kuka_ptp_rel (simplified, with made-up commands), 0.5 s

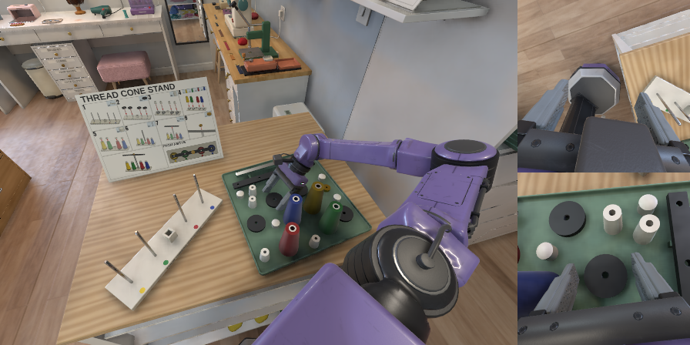R joints 100 94 56 102 107 69 -108, 407 -390 25, 13 60 -79, 98 -21 0, 73. L joints 136 67 55 119 74 109 -134, 427 278 228, 0 0 -100, 56 -83 0, 94. Torso joints 686. Base. Camera 109 -53 641, 50 -45 -74, -67 -74 0

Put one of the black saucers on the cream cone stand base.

R: PTP_REL {A1 1.01, A2 1.24, A3 1.47, A4 1.68, A5 -1.85, A6 1.37, A7 2.72}
R: GRIP(46.4)
L: PTP_REL {A1 0.04, A2 0.08, A3 -0.02, A4 0.06, A5 -0.03, A6 0.03, A7 -0.02}
